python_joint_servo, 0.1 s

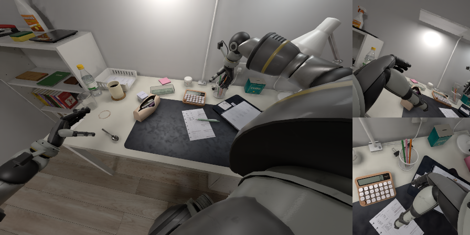R joints 36 79 -14 91 73 -87 107, 545 -525 191, 25 50 -83, -10 -84 -53, 81, tips 13 -10 103, 18 89 104, 3 90 105, -11 90 102, -24 88 86. L joints 63 54 -68 102 11 20 114, 604 66 220, -7 -97 -23, -91 16 -38, 81, tips 13 10 103, 18 -89 104, 3 -89 105, -11 -90 102, -24 -88 86. Torso joints 203. Head -34 50. Camera 217 -44 547, 53 -36 -76, -56 -83 0
right.servo_j([0.625, 1.379, -0.251, 1.596, 1.270, -1.510, 1.874])
right.gripper.move(0.081)
right.move_thumb(0.013, -0.010, 0.103)
right.move_index(0.018, 0.089, 0.104)
right.move_middle(0.003, 0.090, 0.105)
right.move_ring(-0.011, 0.090, 0.102)
right.move_little(-0.024, 0.088, 0.086)
left.servo_j([1.093, 0.940, -1.186, 1.772, 0.188, 0.350, 1.984])
left.gripper.move(0.081)
left.move_thumb(0.013, 0.010, 0.103)
left.move_index(0.018, -0.089, 0.104)
left.move_middle(0.003, -0.089, 0.105)
left.move_ring(-0.011, -0.090, 0.102)
left.move_little(-0.024, -0.088, 0.086)
torso.move(0.203)
head.move(-0.600, 0.868)

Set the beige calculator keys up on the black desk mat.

right.servo_j([0.632, 1.341, -0.253, 1.567, 1.249, -1.505, 2.051])
left.servo_j([1.089, 0.935, -1.189, 1.761, 0.188, 0.355, 1.984])
torso.move(0.205)
